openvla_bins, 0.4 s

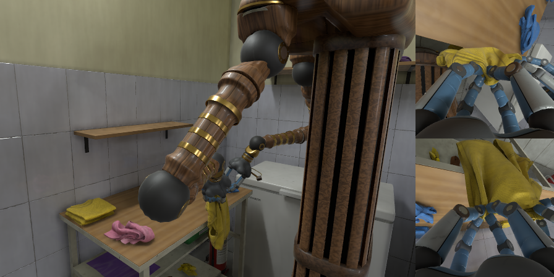R 94 257 1266, -57 82 8, -71 -44 -55, 2, tips 0 -9 179, 15 1 180, 0 12 179, -15 0 179. L 42 274 1134, 6 65 76, -53 -62 58, 3, tips 0 13 177, 14 1 178, -1 -9 178, -15 1 179. Base. Camera 592, 3 -98 -17

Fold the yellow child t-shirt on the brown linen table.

111 126 138 124 140 121 0 128 122 132 137 128 135 128 137 135 120 128 135 108 125 137 121 114 119 0 128 134 132 136 128 135 128 120 135 119 128 135 128 128 128
